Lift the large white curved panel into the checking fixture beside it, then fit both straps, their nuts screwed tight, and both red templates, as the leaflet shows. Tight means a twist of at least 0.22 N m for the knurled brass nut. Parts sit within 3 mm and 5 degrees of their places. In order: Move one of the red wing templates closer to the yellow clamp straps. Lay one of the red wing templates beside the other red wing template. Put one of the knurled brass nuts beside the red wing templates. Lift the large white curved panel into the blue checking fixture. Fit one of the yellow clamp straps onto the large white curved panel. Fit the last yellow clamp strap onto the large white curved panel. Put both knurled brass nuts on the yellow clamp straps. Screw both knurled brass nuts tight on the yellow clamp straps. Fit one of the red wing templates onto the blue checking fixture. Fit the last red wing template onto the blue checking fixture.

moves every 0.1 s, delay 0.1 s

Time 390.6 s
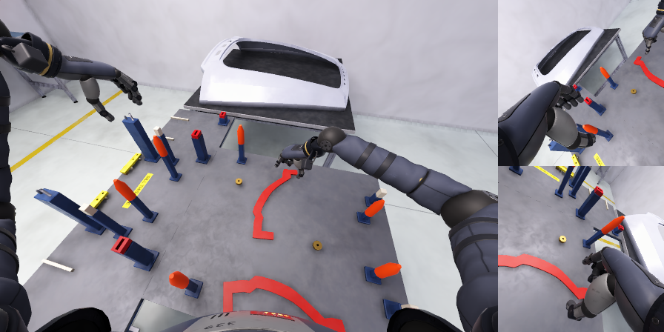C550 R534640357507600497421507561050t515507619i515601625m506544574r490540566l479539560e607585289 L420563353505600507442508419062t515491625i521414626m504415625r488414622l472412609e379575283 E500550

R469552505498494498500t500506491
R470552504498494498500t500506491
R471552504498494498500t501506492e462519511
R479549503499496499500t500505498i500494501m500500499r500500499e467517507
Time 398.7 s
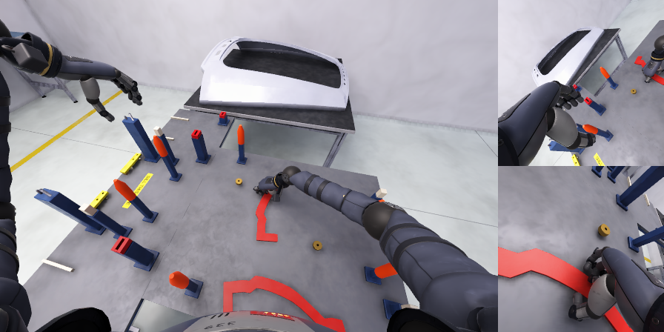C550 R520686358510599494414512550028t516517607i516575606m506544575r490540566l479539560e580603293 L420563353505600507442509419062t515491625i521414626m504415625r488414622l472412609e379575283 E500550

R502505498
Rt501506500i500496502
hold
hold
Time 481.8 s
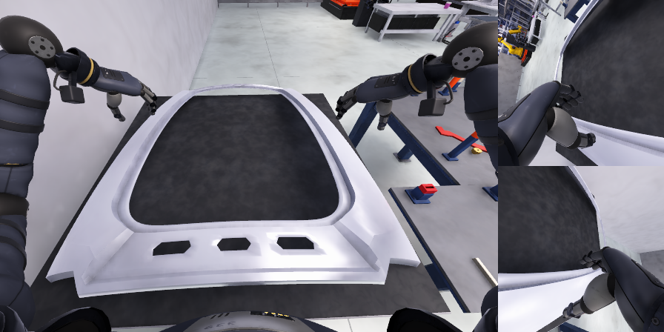C550 R573574351528592528415510552089t515496625i521599626m504601625r487601622l472599605e623570277 L420575363470592525416487448062t515491625i521414626m504415625r488414622l472412609e383575288 E500550

R487519500503483478500t500501499i500498499m500497500r500497500 L502521516502517521500
R487519500503484478500t500502500i500499500r500497500l500499501 L502521516501516522500
R488520499502484477500t500508501i500496500m500497500r500496500l500498502 L502520515501515523500
R488519499501485476500t500501500i500499500m500499500 L502520515499514523500
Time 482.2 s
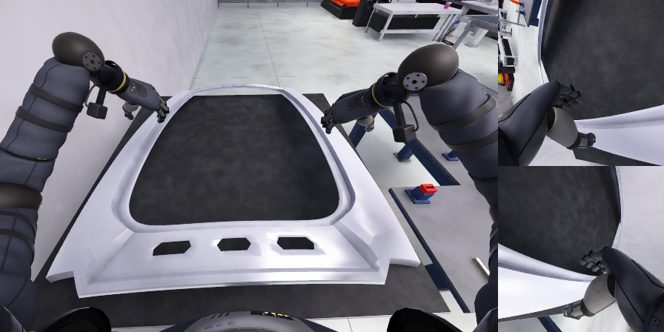C550 R569582351549577541413539531083t515499625i520597626m504598625r487597622l472598606e619571282 L420584370449578537415458469062t515491625i521414626m504415625r488414622l472412609e387574292 E500550

R488519500499487476500t500505500i500497500m500498500r500496500l500497502 L502521515498514524500
R487520500499488475500t500499499m500496500l500500501 L502522515497513524500
R488520500498488475500t500501500m500498500r500496500l500496501 L502521515497512524500
R488520500497489474500t500507500i500495500m500496500l500497501 L501521516496511525500
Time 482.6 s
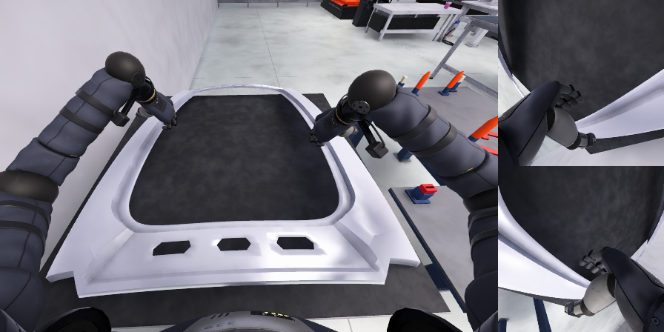C550 R564590352566556551430570514078t515502624i520594626m504595625r487592622l472594607e612572290 L421592378432557546431429487062t515491625i521414626m504415625r488414622l472412609e393573298 E500550

R488520500497491474500t500503500i501496500m500495500r500497500l500497502e479494521 L501521516495509526500
R488520500496493474500i501496500m500495500r500498500e478484523 L502522516494507526500
R489520500496494474500t500501500i501500500m500499500r500496500l500496501e476478524 L502522516494507526500
R489521500495494473500t500508500i500497500m500499500r500497500e472475525 L501523515494506526500
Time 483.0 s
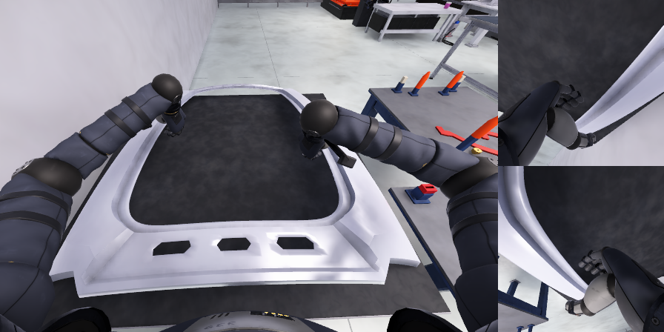C550 R559598352577530557462592503069t515506625i521590626m504590625r488589622l473589609e602566300 L420601385420531551464407501062t515491625i521414626m504415625r488414622l472412609e402573305 E500550

R490523500495496474500t500499500i500501500r500497500l500499500e468478524 L500523514494504525500
R495525500496498480500t500503500i499497500m500497500e471488518 L498525511495503519500
R500528499497498487500t500498500m500497500e482495510 L495529508496502512500
R505532498498499493500t500504500i500499500m500499500e491497505 L492533504498501506500
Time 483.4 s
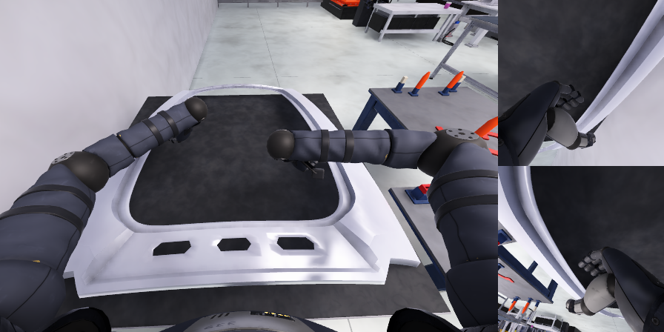C550 R557608353580508559493600496064t515509625i521587626m504588625r488586622l473584610e591560308 L419611390416511554493401509062t515491625i521414626m504415625r488414622l472412609e412576308 E500550

R508532498t500511499i500496500m500498500e496500502 L492531501
R506520499t500499500i500498500m500498500 L494520499
R502507500i500499500 L498507499
hold
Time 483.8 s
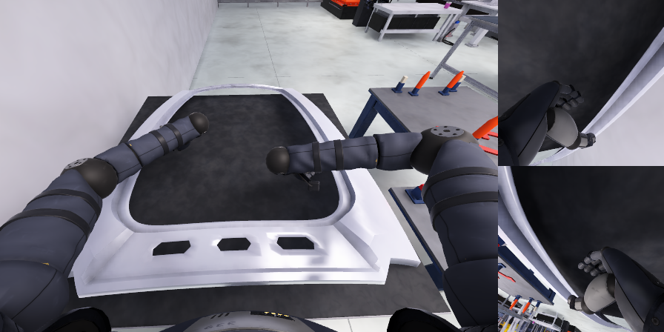C550 R560617352580507559495600495060t515511625i521585626m504586625r488586622l473584610e590560309 L417620391416510554495401509062t515491625i521414626m504415625r488414622l472412609e413579308 E500550

hold
L500500500
hold
R505500503 L493500504
R515500509 L481500510
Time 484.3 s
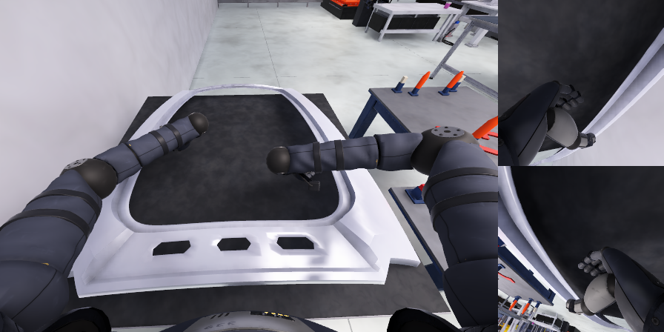C550 R560617352580507559495600495063t515508625i521586626m504586625r488586622l473584610e591560308 L417620391416510554494401509062t515491625i521414626m504415625r488414622l472412609e413579308 E500550

R522500513 L472500514
R524500514 L470500515
R522500514 L472499514
R521500513 L477499511
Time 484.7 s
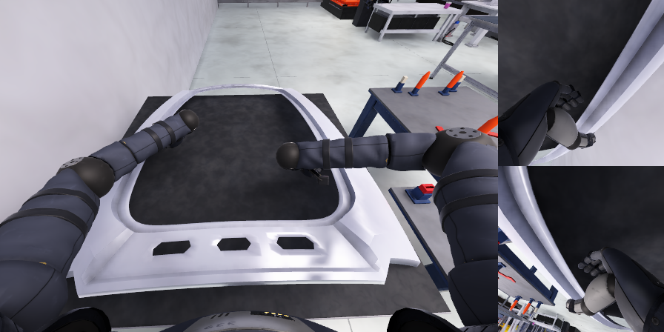C550 R569617358580507559495600495063t515508625i521586626m504586625r488586622l473584610e596559305 L405620397416510554494401509062t515491625i521414626m504415625r488414622l472412609e412577308 E500550

R518500511 L482500509
R515500509 L485500508
R512500507 L490500505
R511500506 L496500502
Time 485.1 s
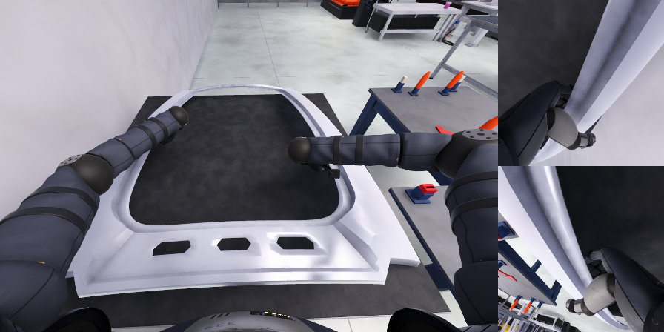C550 R576617363580507559495600495063t515508625i521586626m504586625r488586622l473584610e600558303 L397620401416510554494401509062t515491625i521414626m504415625r488414622l472412609e413576308 E500550

R508500505
hold
R501500500
Rt500503500i500497500m500496500r500496500l499502499 Lt500497500i500503500m500504500r500504500l500505500
